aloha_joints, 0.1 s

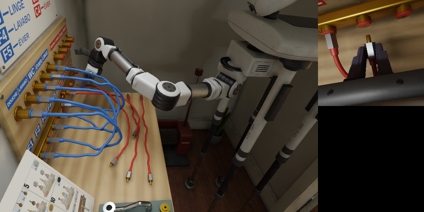R joints -30 93 79 84 -69 -84 -52, 906 -122 166, 48 0 -88, -2 -100 -1, 18. Torso joints 643. Camera 737 754 709, -19 -78 -60, -98 15 12
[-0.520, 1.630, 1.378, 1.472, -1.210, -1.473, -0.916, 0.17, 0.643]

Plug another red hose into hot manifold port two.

[-0.515, 1.629, 1.378, 1.461, -1.210, -1.471, -0.908, 0.00, 0.643]
